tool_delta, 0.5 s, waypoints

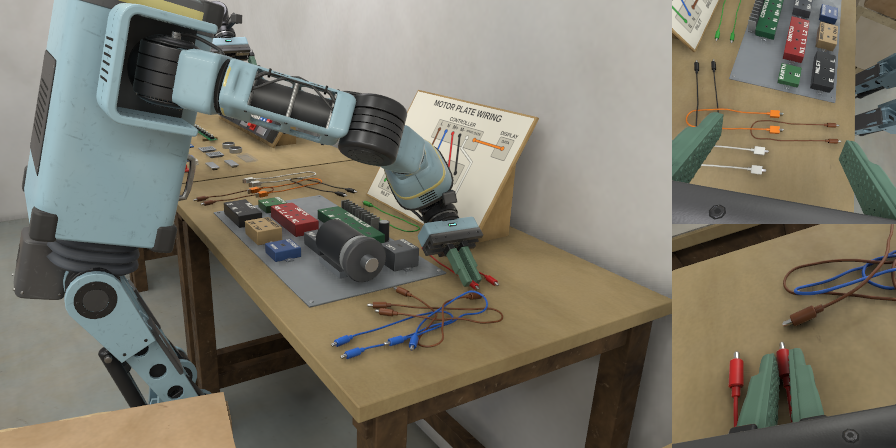R 250 503 1048, 30 57 -76, -93 -1 -37, 11. L -267 223 1713, 33 71 -62, -88 0 -47, 100. Base. Camera 518, 0 35 94, 100 0 0

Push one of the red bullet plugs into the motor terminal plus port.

R534512458505484496490 L500500500 B500500500
